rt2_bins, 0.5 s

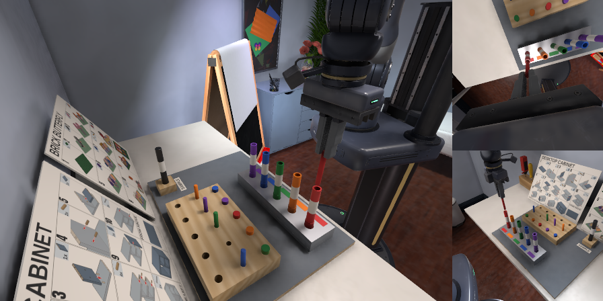R 376 321 252, 0 0 -100, 34 -94 0, 9. Base. Camera 613 640 471, -14 -84 -52, -98 18 -3

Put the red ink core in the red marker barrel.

0 127 128 124 128 128 128 255 128 128 128
